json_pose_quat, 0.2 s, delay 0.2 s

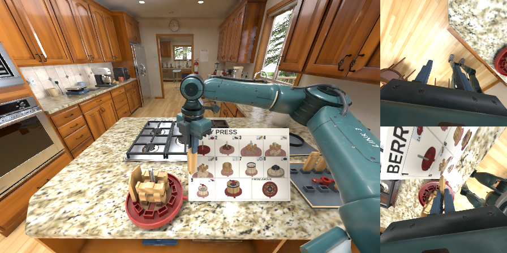R 444 -147 247, -1 -1 -100, -91 -41 1, 6. L 377 424 270, -1 2 -100, 15 -99 -2, 52. Base. Camera 116 -28 525, 83 -28 -48, -31 -95 0
{"right": {"position": [0.444, -0.147, 0.247], "rotation": [0.005, 0.840, -0.542, -0.002], "gripper": 0.006}, "left": {"position": [0.377, 0.424, 0.270], "rotation": [0.009, -0.997, -0.074, 0.006], "gripper": 0.052}, "base": [0.000, 0.000, 0.000]}

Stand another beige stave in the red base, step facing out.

{"right": {"position": [0.524, -0.050, 0.240], "rotation": [-0.002, 0.791, -0.611, -0.002], "gripper": 0.000}, "left": {"rotation": [0.008, -0.997, -0.074, 0.006]}}
